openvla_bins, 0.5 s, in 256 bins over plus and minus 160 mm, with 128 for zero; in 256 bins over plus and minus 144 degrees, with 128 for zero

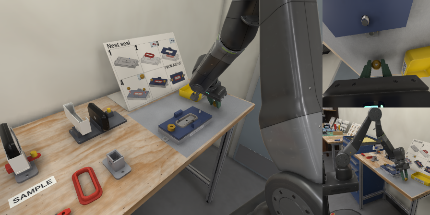R 243 -18 816, 38 56 74, -65 -41 64, 27. Base. Camera 440, 2 -85 -53

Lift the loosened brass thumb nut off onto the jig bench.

136 132 133 136 130 120 49 128 128 128
